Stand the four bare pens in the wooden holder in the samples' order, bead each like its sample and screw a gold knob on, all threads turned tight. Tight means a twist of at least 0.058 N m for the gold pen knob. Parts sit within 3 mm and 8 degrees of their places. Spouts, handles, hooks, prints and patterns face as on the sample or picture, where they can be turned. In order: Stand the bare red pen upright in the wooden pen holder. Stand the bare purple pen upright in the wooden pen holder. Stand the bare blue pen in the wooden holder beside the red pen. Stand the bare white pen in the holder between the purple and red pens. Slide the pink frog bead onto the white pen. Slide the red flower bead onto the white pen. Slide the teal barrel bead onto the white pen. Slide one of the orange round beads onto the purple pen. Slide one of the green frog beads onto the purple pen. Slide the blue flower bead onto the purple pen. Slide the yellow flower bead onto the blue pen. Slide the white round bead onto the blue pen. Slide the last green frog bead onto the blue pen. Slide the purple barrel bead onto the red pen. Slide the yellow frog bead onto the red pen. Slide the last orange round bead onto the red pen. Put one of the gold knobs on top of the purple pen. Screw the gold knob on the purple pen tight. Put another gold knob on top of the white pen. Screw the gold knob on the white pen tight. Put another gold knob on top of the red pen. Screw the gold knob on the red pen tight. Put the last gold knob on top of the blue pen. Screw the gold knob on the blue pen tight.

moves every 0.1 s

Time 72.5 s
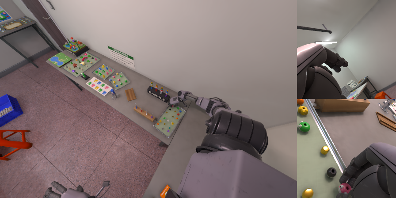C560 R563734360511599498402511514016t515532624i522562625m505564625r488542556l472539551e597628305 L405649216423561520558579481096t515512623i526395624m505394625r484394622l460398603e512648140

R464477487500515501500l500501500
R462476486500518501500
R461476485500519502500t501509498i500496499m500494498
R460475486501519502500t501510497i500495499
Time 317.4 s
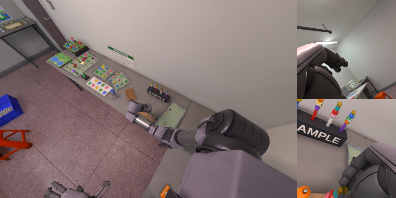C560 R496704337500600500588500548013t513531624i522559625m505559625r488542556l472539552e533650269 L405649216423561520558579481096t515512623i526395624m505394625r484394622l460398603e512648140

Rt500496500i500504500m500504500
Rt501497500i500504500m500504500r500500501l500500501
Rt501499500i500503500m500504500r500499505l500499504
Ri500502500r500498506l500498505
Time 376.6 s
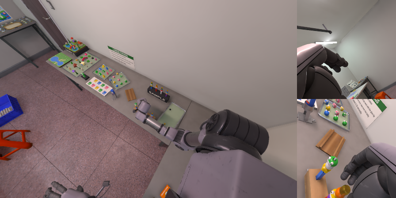C560 R483704345500600500472500596033t515523625i523571625m505571625r489540566l473538559e550654267 L405649216423561520558579481096t515512623i526395624m505394625r484394622l460398603e512648140

R500498500
hold
hold
R501500500500479500500
R501501500500457500500
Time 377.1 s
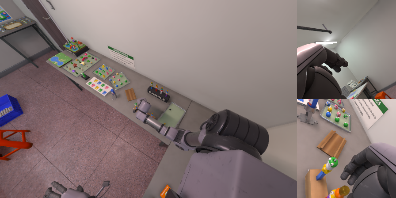C560 R483704345500600500462500593033t515523625i523571625m505571625r489540566l473538559e552654267 L405649216423561520558579481096t515512623i526395624m505394625r484394622l460398603e512648140

R503500501500447500500
R502499501500445500500
R501499501500445501500
R501499501499446501500
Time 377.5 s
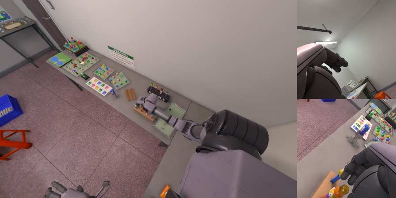C560 R484704345501600501409501541033t515523625i523571625m505571625r489540566l473538559e565651281 L405649216423561520558579481096t515512623i526395624m505394625r484394622l460398603e512648140

R501499501499445501500
R500499501499446501500
R500499501499445501500
R499499502499447500500
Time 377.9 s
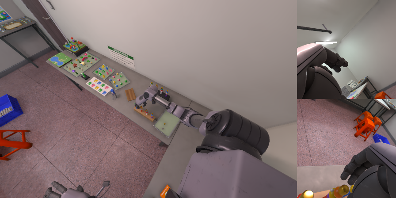C560 R484704346501600501406501465033t515523625i523571625m505571625r489540566l473538559e561645299 L405649216423561520558579481096t515512623i526395624m505394625r484394622l460398603e512648140

R499499501499446500500
R499499501499445500500
R499499500499445500500
R499499500499446500500
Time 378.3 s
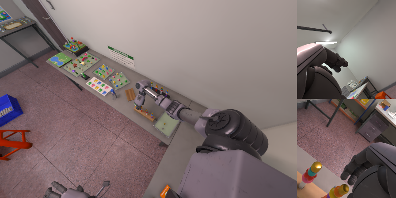C560 R484704346499600501458500409033t515523625i523571625m505571625r489540566l473538559e537637308 L405649216423561520558579481096t515512623i526395624m505394625r484394622l460398603e512648140

R499499500500446499500
R499499500500447499500
R499498499500455499500
R500498499500466499500
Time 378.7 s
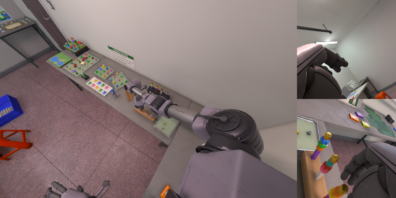C560 R484704346499600500528500404033t515523625i523571625m505571625r489540566l473538559e515626309 L405649216423561520558579481096t515512623i526395624m505394625r484394622l460398603e512648140

R501499499500481498500
R499499499500493499500
hold
Rt500503500i500498500m500498500
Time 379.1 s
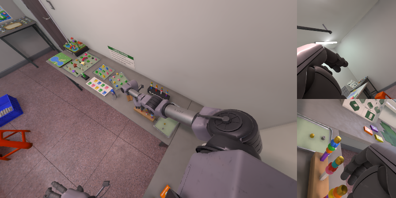C560 R484704346500600499544500410033t515523625i523571625m505571625r489540566l473538559e510623308 L405649216423561520558579481096t515512623i526395624m505394625r484394622l460398603e512648140

Rt500506500i500495500m500495500
R500500501m500495500
Rt500505500i500495500m500495500
Rt500505500i500495500m500494500
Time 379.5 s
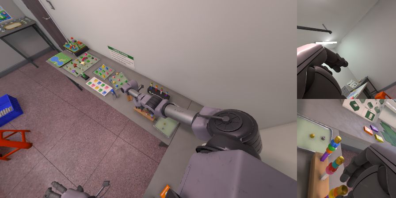C560 R484704346500600500544500410022t515529625i522566625m505566626r489540566l473538559e510623308 L405649216423561520558579481096t515512623i526395624m505394625r484394622l460398603e512648140

Rt500505500i500495500m500495500
Rt500505500i499495500m500494500
Rt500505500i499495500m500494500
Rt500505500i499494500m500494500
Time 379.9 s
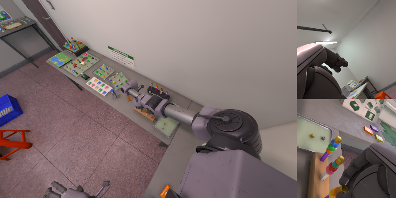C560 R484704346500600500544500410011t515534625i522560626m505559626r489540566l473538559e510623308 L405649216423561520558579481096t515512623i526395624m505394625r484394622l460398603e512648140

Rt500503499i500498499m500498499
Rt501509497i500497499m500497498r500500499l500500499
Rt501515494i500495497m500495496r500500497l500500497
R500500500500504500500t501516494i499493497m500493496
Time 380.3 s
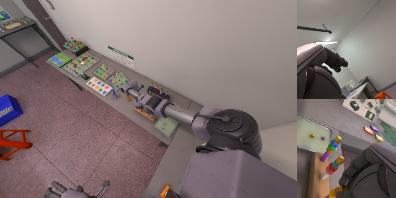C560 R484704346500600500544500410008t515535624i522559626m505558626r489540564l473538558e510623308 L405649216423561520558579481096t515512623i526395624m505394625r484394622l460398603e512648140

R500500500501523500500t501514495r500500497
R500501500501544500500r500500497l500500498
R502501499500555500500l500500498
R500500499499558501500r500500497l500500498
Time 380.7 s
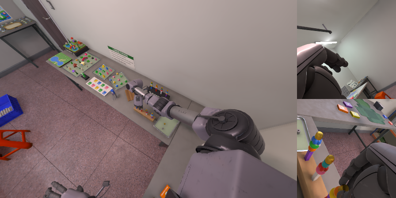C560 R484704346501600501494501400008t515536624i522559625m505558625r489540561l473538555e524632309 L405649216423561520558579481096t515512623i526395624m505394625r484394622l460398603e512648140

R500500498499558501500l500501498
R500500498499558501500r500501497l500501498
R500500498499558501500
R499500498500558501500r500501498l500501498
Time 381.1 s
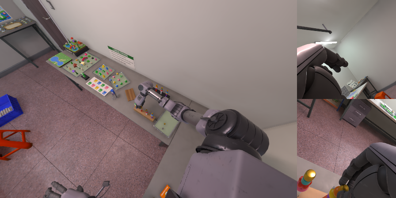C560 R484704346502600500422501437008t515536624i522559625m505558625r488541557l473538553e551642304 L405649216423561520558579481096t515512623i526395624m505394625r484394622l460398603e512648140

R499500498500557502500
R499500498500558502500
R499500499501558501500r500501499l500501499
R498500499501557501500
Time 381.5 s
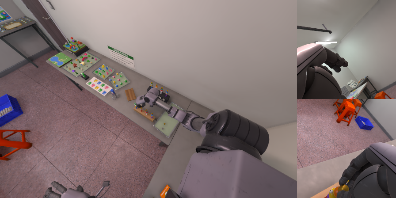C560 R484704346501600499401501513008t515536624i522559625m505558625r488542556l472540551e565648289 L405649216423561520558579481096t515512623i526395624m505394625r484394622l460398603e512648140

R498500499501559501500
R499499500501559500500
R499499500501559500500
R498500500501558500500
